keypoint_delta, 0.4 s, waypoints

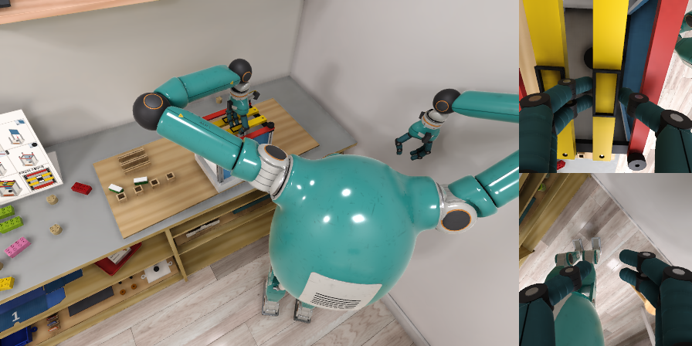R 585 737 683, -1 100 3, 98 1 -21, 31, tips 0 -25 145, 12 23 147, -12 23 147. L -20 750 778, -1 100 1, 56 1 -83, 26, tips 0 22 145, 12 -21 147, -12 -21 147. Base. Camera 1001, 6 79 61, 100 -8 0

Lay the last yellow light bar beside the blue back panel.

R500500501504500497495499499t500501500i500499500m500499499 L499500501507500490496501505t500505500i500495500m500496500 B500500500
